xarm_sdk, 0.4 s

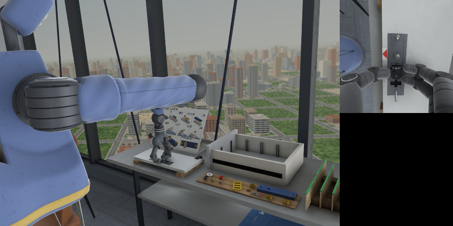R 768 205 48, 3 4 -100, 99 12 3, 27, tips 0 -25 158, 15 24 160, -15 24 161. Base. Camera -163 -959 684, 64 73 -23, 74 -67 -8
arm.set_servo_cartesian([767.8, 205.3, 48.4, 178.1, -2.2, 96.9])
arm.set_gripper_position(149)
arm.move_thumb(0.0, -25.1, 158.4)
arm.move_index(15.2, 24.0, 160.0)
arm.move_middle(-15.2, 24.0, 160.8)
base.move(0.0, 0.0, 0.0)

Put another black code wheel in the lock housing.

arm.set_servo_cartesian([767.8, 205.8, 45.9, 178.2, -2.3, 96.9])
arm.set_gripper_position(91)
arm.move_thumb(0.0, -20.1, 158.4)
arm.move_index(15.2, 19.0, 160.0)
arm.move_middle(-15.2, 18.9, 160.2)
